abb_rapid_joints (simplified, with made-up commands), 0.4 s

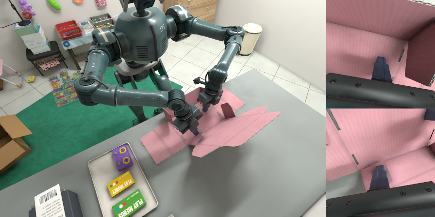R joints 98 30 -100 87 -90 59 -125, 576 -69 45, 33 30 -89, -11 95 28, 0. L joints 92 25 -94 89 -86 84 -116, 492 70 15, 1 -7 -100, -1 100 -7, 0. Torso joints 249. Base. Camera 793 -362 661, -52 32 -79, 54 84 -2
T_ROB_R: MoveAbsJ [97.5,30.3,-99.7,87.2,-90.0,58.8,-125.5], v10, fine, tool0;
T_ROB_R: g_MoveTo 0.0;
T_ROB_L: MoveAbsJ [92.3,25.3,-93.7,88.5,-86.1,83.5,-116.2], v10, fine, tool0;
T_ROB_L: g_MoveTo 0.0;
Set_torso [248.8];
Set_base [0.0,0.0,0.0];

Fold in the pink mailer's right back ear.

T_ROB_R: MoveAbsJ [97.2,30.2,-99.6,86.6,-89.8,58.7,-125.8], v10, fine, tool0;
T_ROB_L: MoveAbsJ [91.2,25.1,-94.3,88.2,-86.4,82.6,-116.5], v20, fine, tool0;
